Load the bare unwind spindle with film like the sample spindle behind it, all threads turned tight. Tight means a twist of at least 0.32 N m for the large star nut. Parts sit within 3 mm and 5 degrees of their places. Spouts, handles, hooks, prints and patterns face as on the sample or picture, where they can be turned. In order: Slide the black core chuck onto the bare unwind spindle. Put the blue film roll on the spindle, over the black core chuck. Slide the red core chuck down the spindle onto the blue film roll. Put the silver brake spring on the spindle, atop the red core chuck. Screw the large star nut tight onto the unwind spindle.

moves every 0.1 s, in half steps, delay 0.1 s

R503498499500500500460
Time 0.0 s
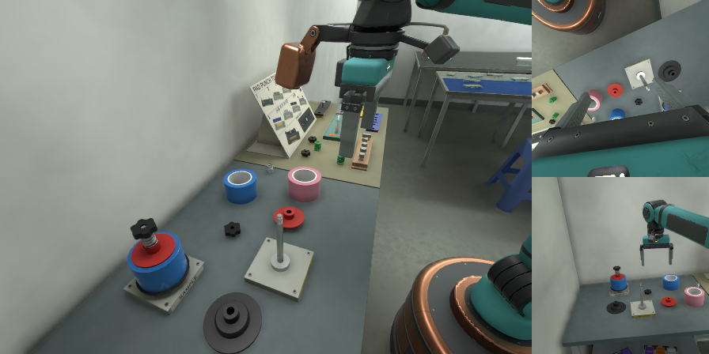C534 R537549345500600500446500416110

R498502496500500500460
R490512490501498503461
R474530478503494507500
R455552463506488509500
R438570449508482513500
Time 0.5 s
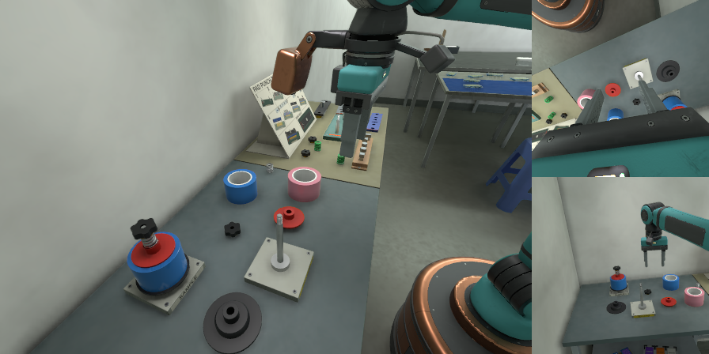C534 R534552342498600501448500415062

R427582441509476518500
R423584438510472524500
R425580440511468529500
R429574445510466531500
R433568450510466531500
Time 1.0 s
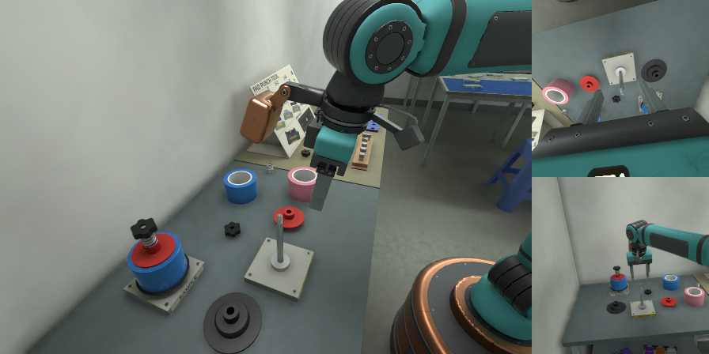C534 R519569330484598507464500407062

R435566454508466532500
R437564457506466533500
R435566461504464534500
R433568464504464534500
R428576468502464533500
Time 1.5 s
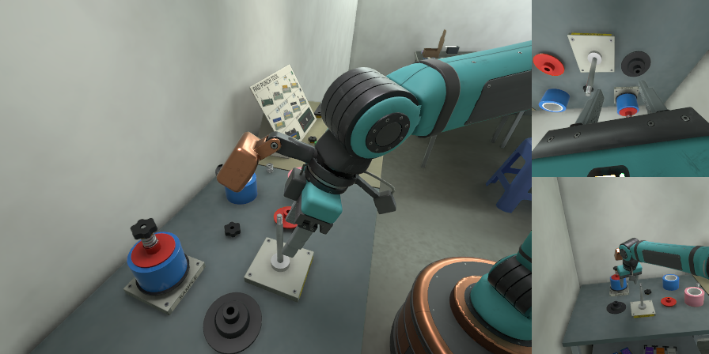C534 R505583321461592505488500401062

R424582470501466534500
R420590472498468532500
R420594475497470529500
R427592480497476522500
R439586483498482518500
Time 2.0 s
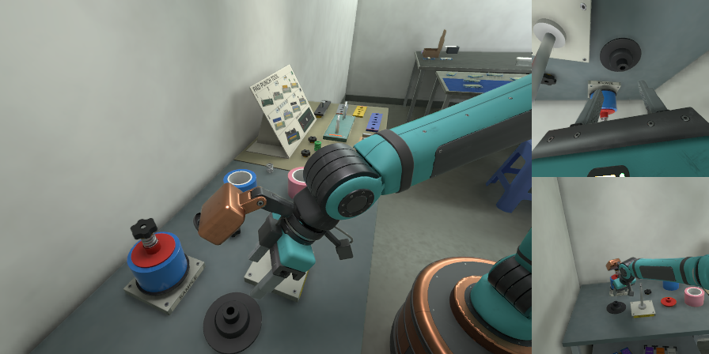C534 R488601314442581493512500401062

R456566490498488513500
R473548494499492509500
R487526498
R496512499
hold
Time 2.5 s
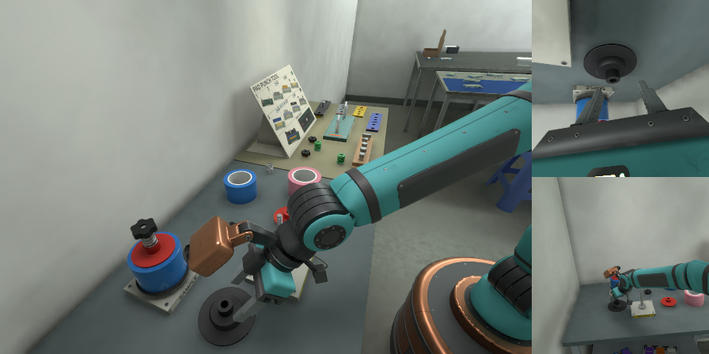C534 R480614312437577488519500402062

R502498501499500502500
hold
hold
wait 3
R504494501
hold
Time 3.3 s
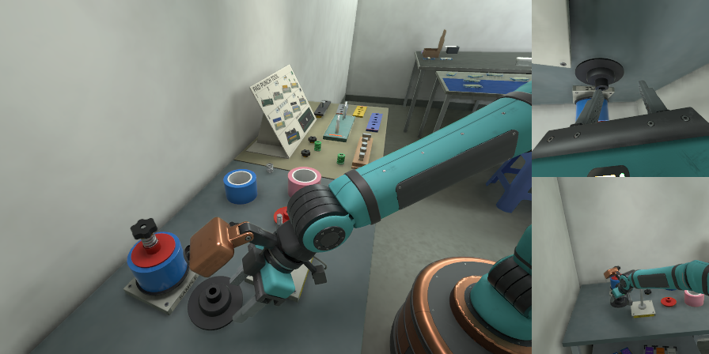C534 R480614312437577488519500402062

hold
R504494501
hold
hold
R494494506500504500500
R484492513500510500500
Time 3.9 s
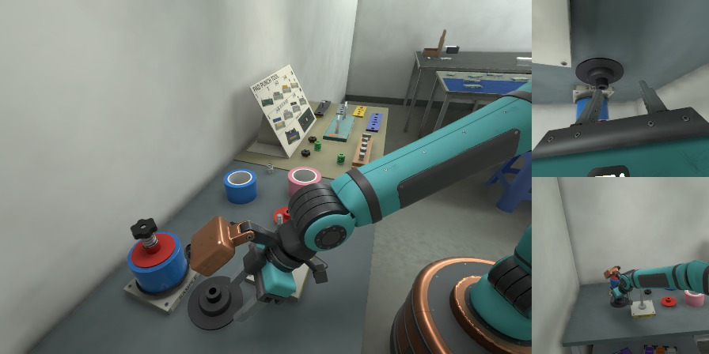C534 R481613312437577488519500402062

R474490524500522500500
R468488529500532500500
R467490531500540500500
R467494531502542501500
R468500529502540501500
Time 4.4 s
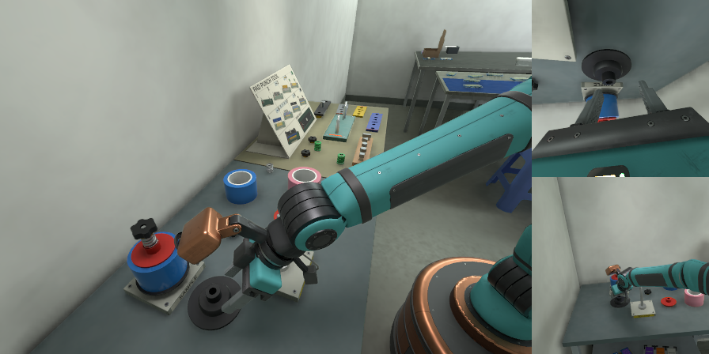C534 R475612317436577499501500400062

R470506526502534501500
R478512519500526500500
R484514513500518500500
hold
R498504503
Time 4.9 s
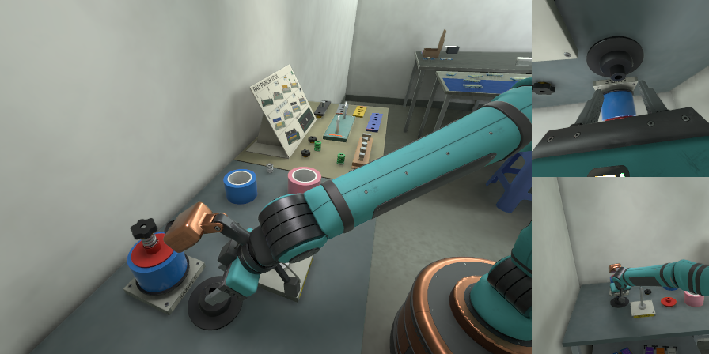C534 R469614321437577513480500402062

hold
hold
hold
R497510501
R493524503
R488540504
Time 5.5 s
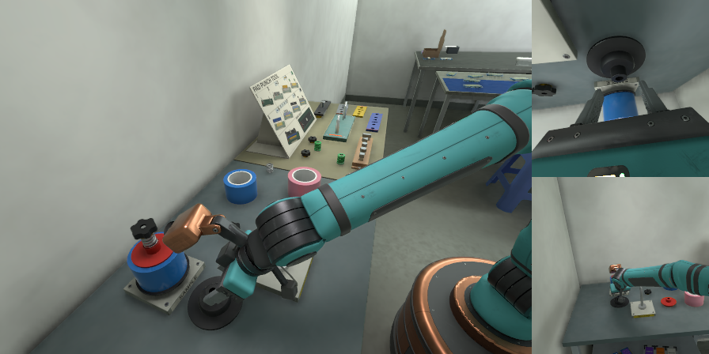C534 R468616321437577513479500402062

R485546504
R488540504
R492530502
hold
hold
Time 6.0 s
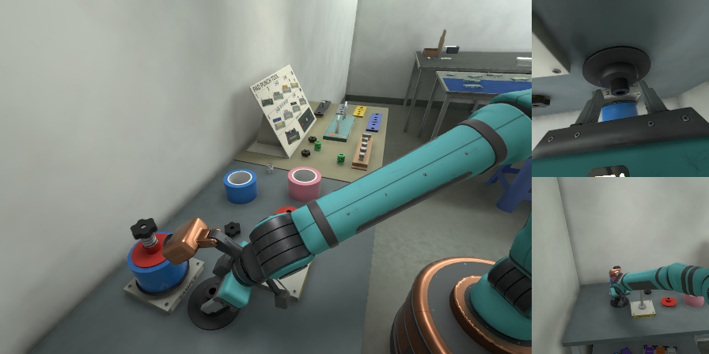C534 R466624322438577513479500402062

R502498501
R502496501499500502460
R502498501499500502460
R502496501500500500460
hold
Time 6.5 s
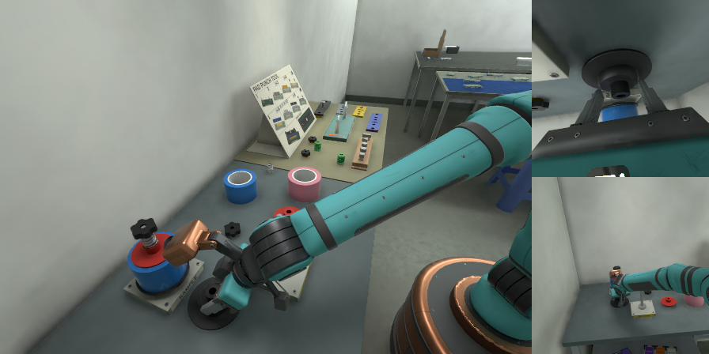C534 R465625322437577513479500402062

hold
R503496499502500501460
R503496499501500503490
R503496499500500500490
R502498501500500500490
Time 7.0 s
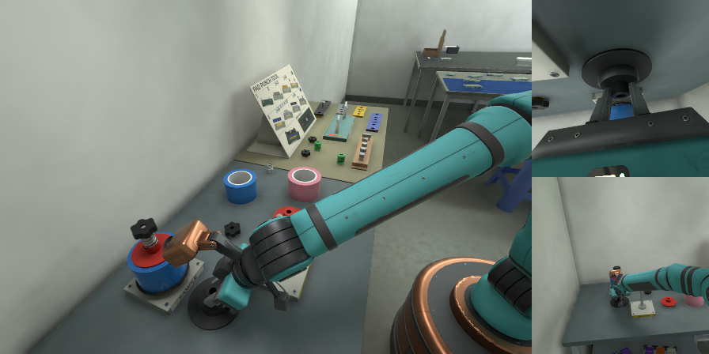C534 R465625322437576514479500402031

hold
R502496501
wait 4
R503484499
R504470501
R512440503499498502500
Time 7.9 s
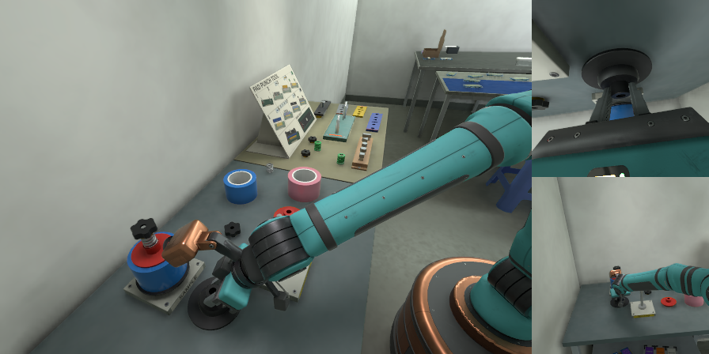C534 R465624322437577514479500402031

R522414507499494502500
R534390514500492500500
R545378516500488500500
R554374520500486500500
R560376521500484500500
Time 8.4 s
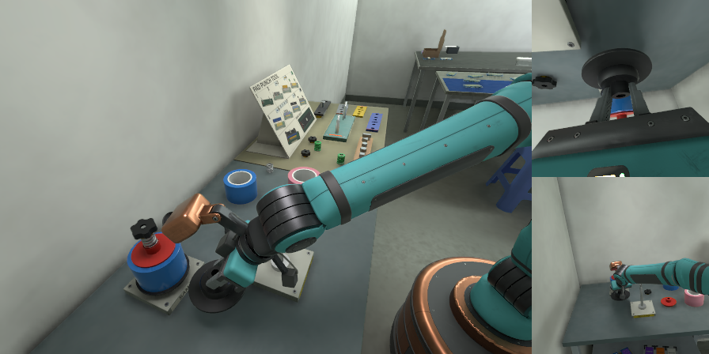C534 R471606324437577510484500401031

R565380522500482500500
R568382524500480500500
R575386529500480500500
R579396537500482500500
R585420543499484502500
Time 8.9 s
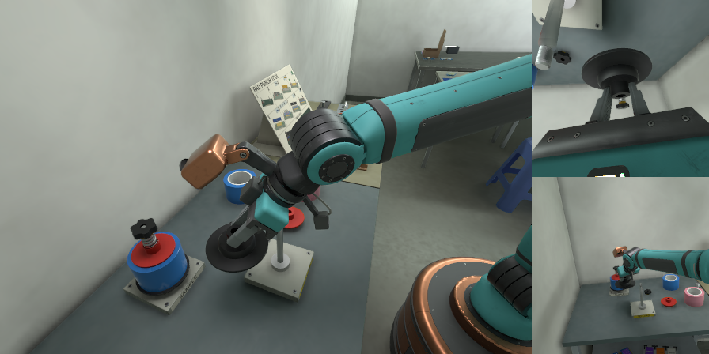C534 R482584329436577503496500400031

R585448550499488502500
R580484554500492500500
R570508550500494500500
R549522538
R530524523500498500500
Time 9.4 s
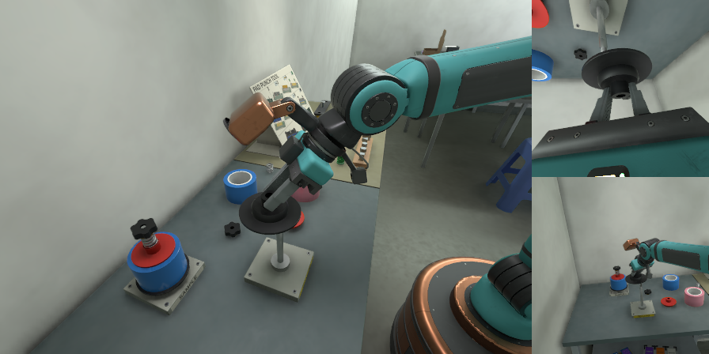C534 R499575339436576497505500400031

hold
R508508503
hold
hold
hold
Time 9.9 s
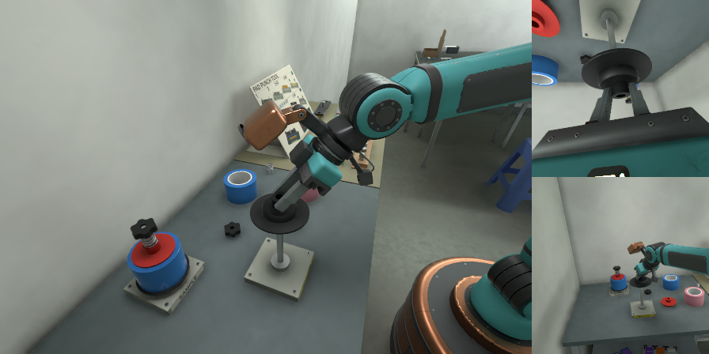C534 R502578341436577496505500400031

hold
R502504501
R501514503
R501524503
R502530501
R504532501
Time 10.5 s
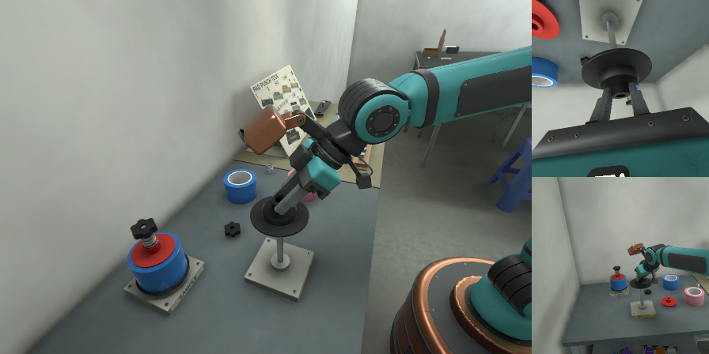C534 R502581342436577496505500400031

R504534501
R503534502
R502540501
R503552499
R503566499
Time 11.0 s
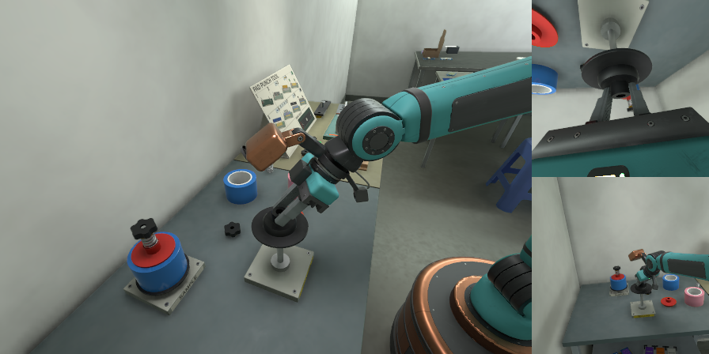C534 R502590342436576496505500400031

R503576499
R502580501
R503580502
R504578501
R504570501
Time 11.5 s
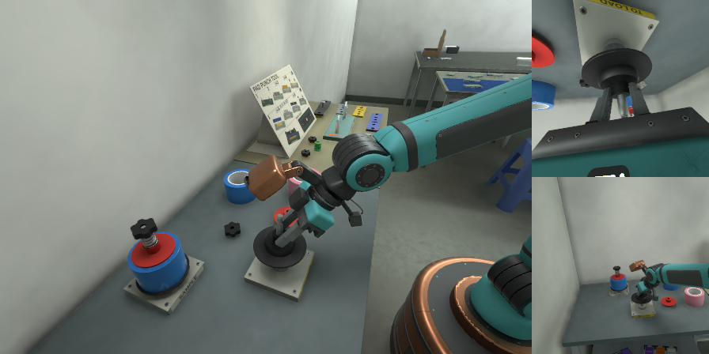C534 R502606342436576496505500400031

R503560499
R502542501
R503530499
R504514501
hold
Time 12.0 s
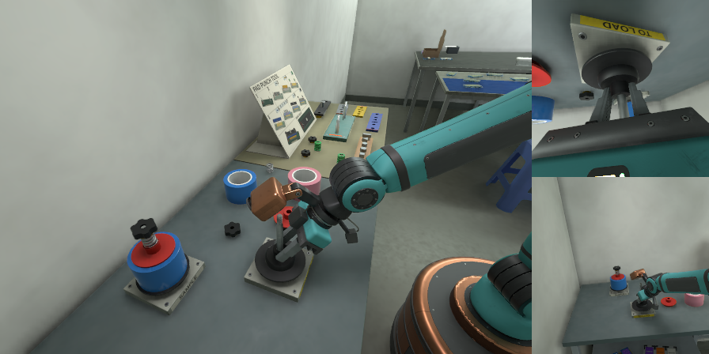C534 R502617341436576496505500400031

hold
R502500501
hold
hold
R502500501500500500517
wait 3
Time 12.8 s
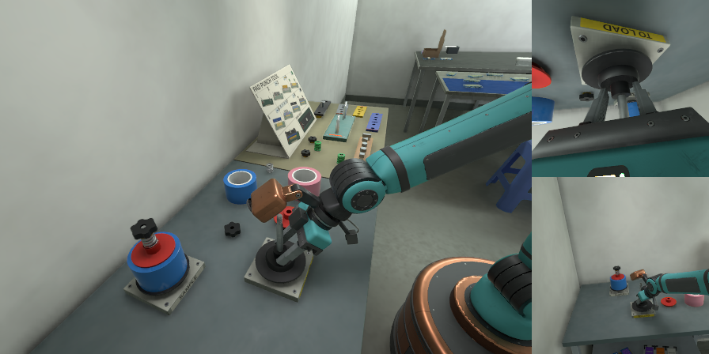C534 R502617342436577496505500400048

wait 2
R512486501
R525472502
R543448505
R555432511501502498500
R553428536499504497500
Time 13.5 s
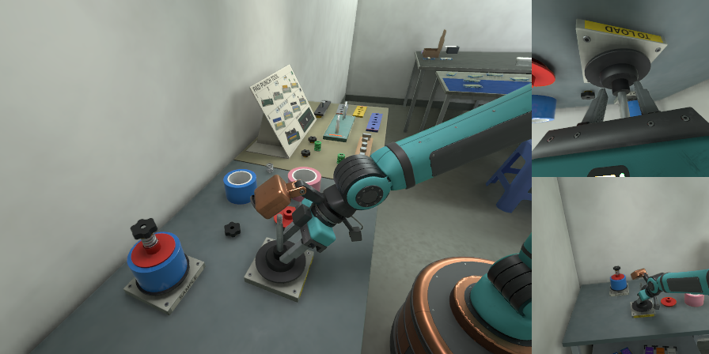C534 R505614342436577496505500400048

R542434567501506496500
R513454603500510493500
R485472625501514488500
R458488633500520486500
R439494633500522486500
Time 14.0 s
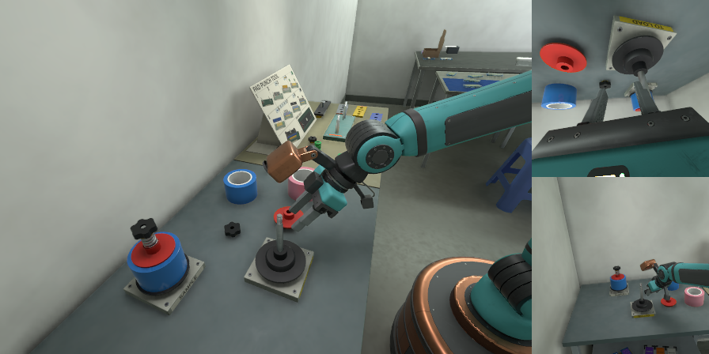C534 R510602359439580500499500400048

R425496625498524484500
R415496621500526483500
R407496616500526483500
R403498611498524484500
R403500608497520486500
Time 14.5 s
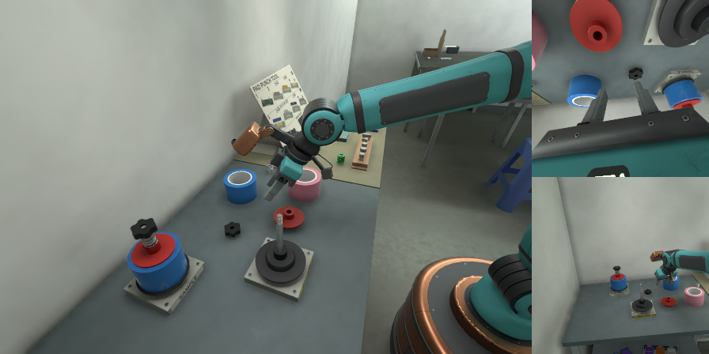C534 R493602384450586509482500402048

R403506604498518489500
R411514592498514492500
R425522575501510496500
R448526552499506497500
R470524530501504498500
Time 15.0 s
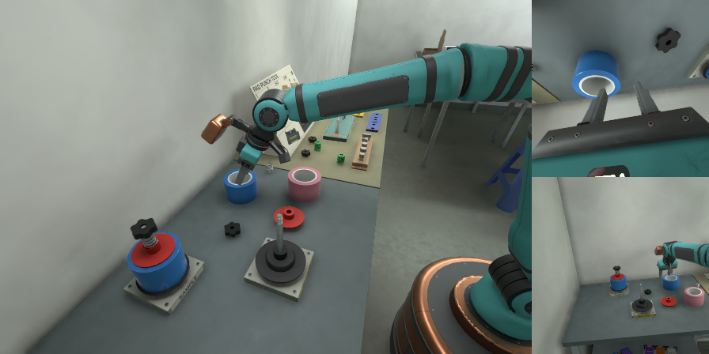C534 R475604402458590512472500404048

R488516514
hold
hold
R502498501
hold
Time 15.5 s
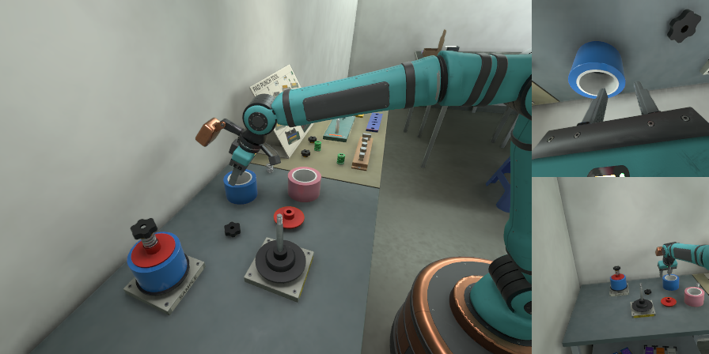C534 R471608405459590513470500404048

hold
R499512502
R496526502
R493542503
R491546503
R493540503
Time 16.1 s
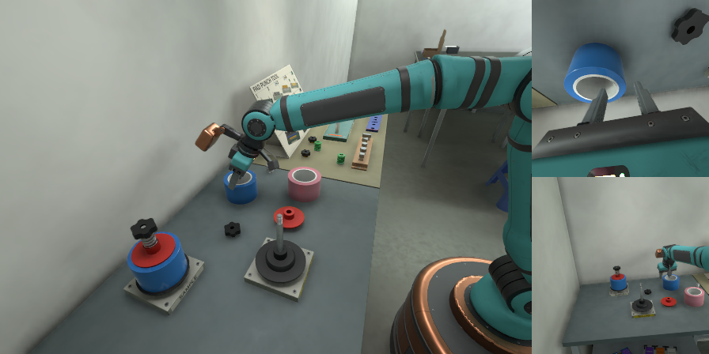C534 R470614406459590513470500404048

R496528502
R499514502
hold
R502500501
R502498501499500502460
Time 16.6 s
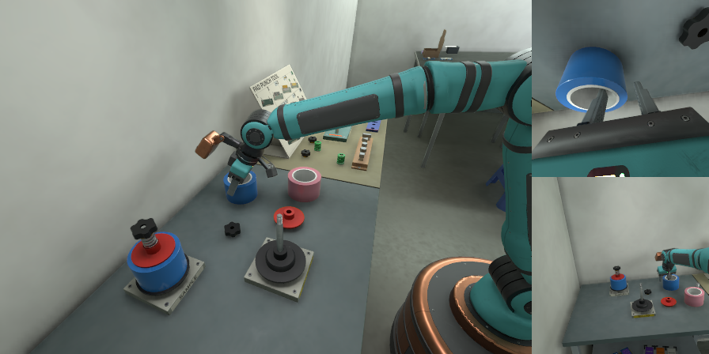C534 R469618406459590513470500404048

R503498499500500500460
R503496499500500500460
hold
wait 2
R503484499
R505470496
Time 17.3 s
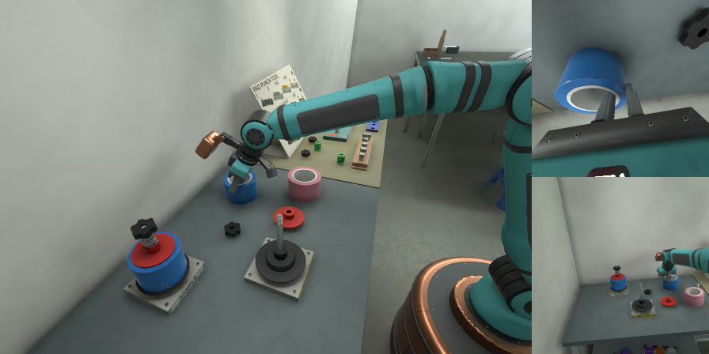C534 R469618406459590513470500404019

R513444477500498500500
R525422456500494500500
R534406431502492501500
R543400415502490501500
R545404405502488501500
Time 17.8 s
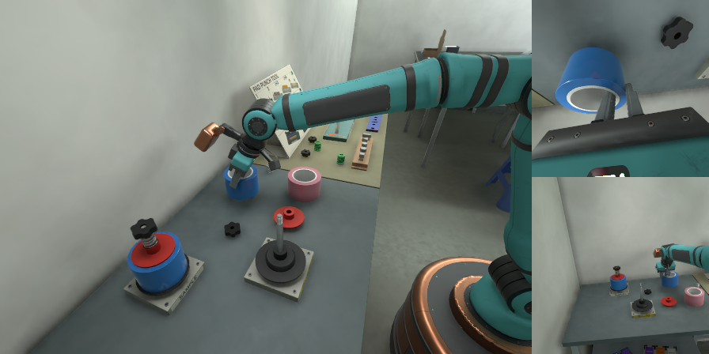C534 R471608400459590512473500404019

R549406403500486500500
R550410398500484500500
R551412397500482500500
R552414395500480500500
R552414395500480500500
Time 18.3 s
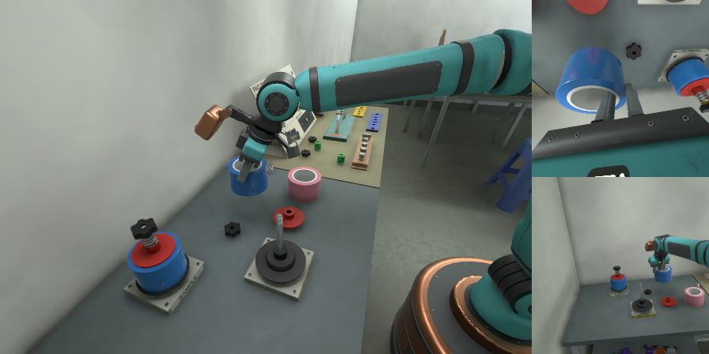C534 R481590380458590508482500402019

R552418395500480500500
R551418392500480500500
R551424389500482500500
R552428388500484500500
R551440382500486500500
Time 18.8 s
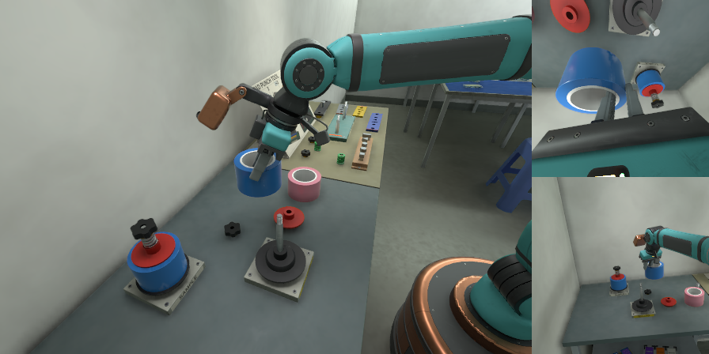C534 R492572355457590502497500400019

R551454382500488500500
R544480392500490500500
R537502409500492500500
R526516440
R515522467
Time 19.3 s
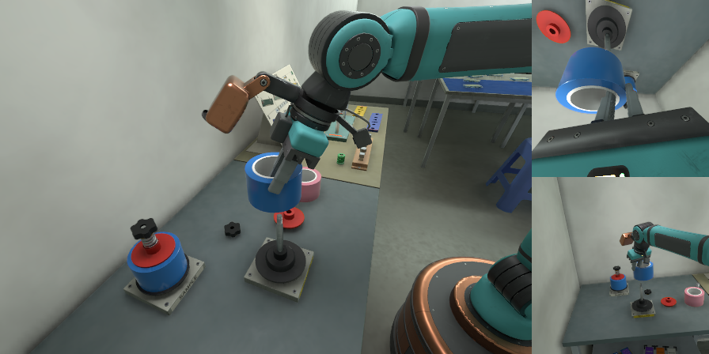C534 R501566335457590499504501400019

R508514488
hold
R504498501
hold
hold
hold
